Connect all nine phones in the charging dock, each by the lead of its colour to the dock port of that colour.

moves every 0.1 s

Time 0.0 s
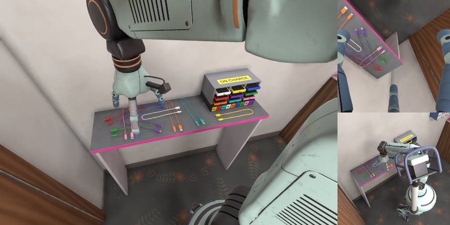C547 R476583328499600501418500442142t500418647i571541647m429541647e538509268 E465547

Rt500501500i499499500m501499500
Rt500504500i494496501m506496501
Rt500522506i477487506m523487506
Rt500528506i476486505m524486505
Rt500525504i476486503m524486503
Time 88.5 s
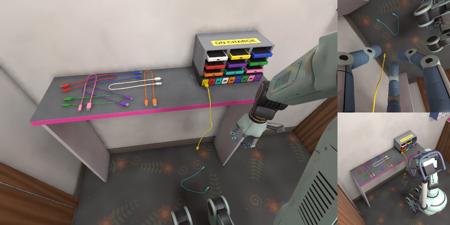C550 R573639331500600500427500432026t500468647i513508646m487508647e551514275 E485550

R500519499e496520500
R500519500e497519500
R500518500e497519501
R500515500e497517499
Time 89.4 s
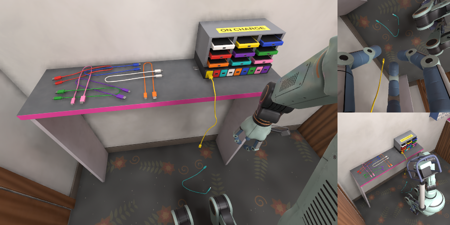C550 R574638327500600500427500432026t500468647i513508646m487508647e550514271 E485550

R500501500
hold
R500502500
R500511499
R500522499
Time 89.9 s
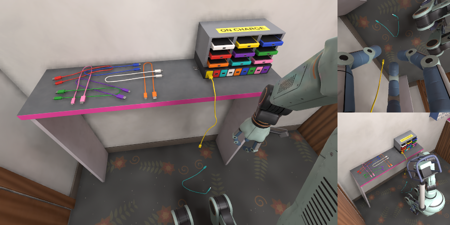C550 R574641327500600500427500432026t500468647i513508646m487508647e550514273 E485550

R499533498
R499542498
R499548498
R499551497
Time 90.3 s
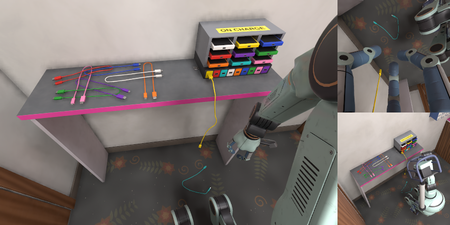C550 R574660326500600500427500432026t500468647i513508646m487508647e554521286 E485550

R499551497
R499552497
R499552499498500499500
R498552499496500498500
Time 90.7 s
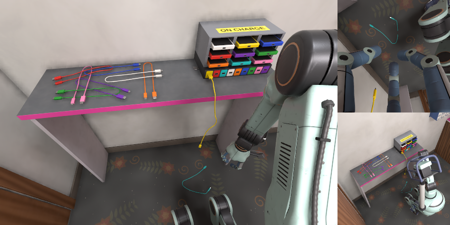C550 R574684326501600497427498432026t500468647i513508646m487508647e559536304 E485550

R498552498496499498500
R499552498496498499500
R500553497496498499500
R499553497496498498500
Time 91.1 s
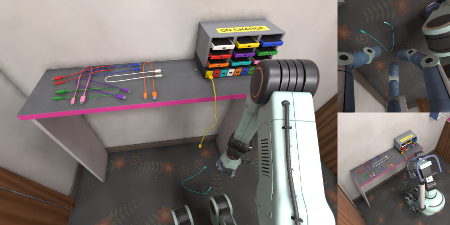C550 R573707324503599490429495430026t500468647i513508646m487508647e561557319 E485550

R498552498497498497500
R498552498498498497500
R499552498499498498500
R499553498500499498500
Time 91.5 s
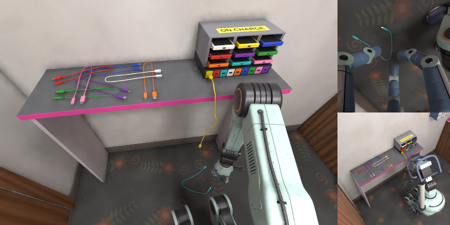C550 R573731323507599487431495428026t500468647i513508646m487508647e561580328 E485550

R499552498
R499551498502500499500
R498550498503500500500
R498547498504501501500
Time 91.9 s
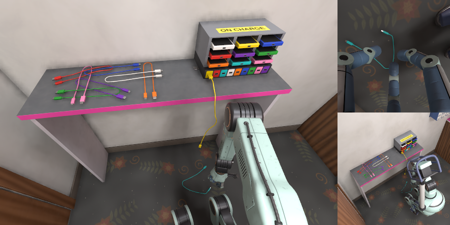C550 R572753322508599489430497428026t500468647i513508646m487508647e560602330 E485550

R499547498504501502500
R499550497504502504500
R500552497504502504500
R500553497504502504500
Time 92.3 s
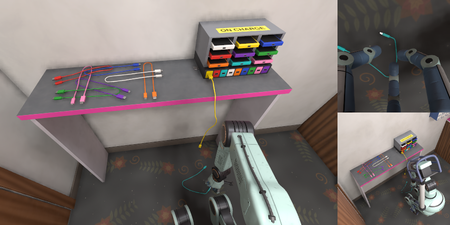C550 R572776321503600494429498430026t500468647i513508646m487508647e562624327 E485550

R500550499505502503500
R500547499505501502500
R500541499504501501500
R500532500
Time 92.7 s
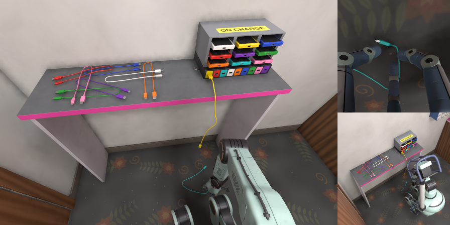C550 R572795320500600499427500431026t500468647i513508646m487508647e564644320 E485550

R500520501
R500508501
hold
hold
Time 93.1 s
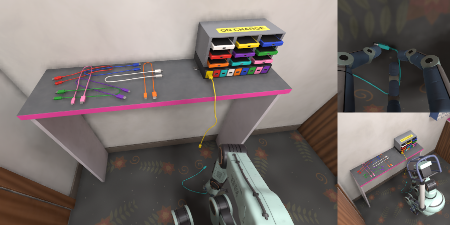C550 R571798320500600500427500431026t500468647i513508646m487508647e564650317 E485550

hold
hold
R498501501500499501500
R497502501499498502500
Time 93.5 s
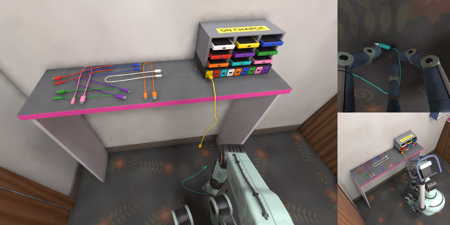C550 R571799320499600500428500430026t500468647i513508646m487508647e564650317 E485550

R497502501498498502500
R497502501498498502500
R497502502498498502500
R497502502498498501500
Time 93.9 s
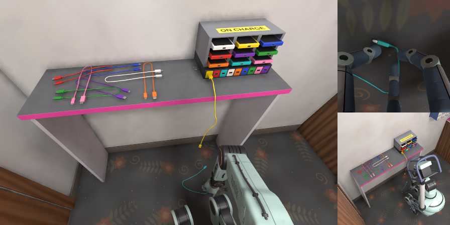C550 R570799321497600497430496428026t500468647i513508646m487508647e564651316 E485550

R496502501498498502500
R495503502498497502500
R494504502498496503500
R494505503497496503500
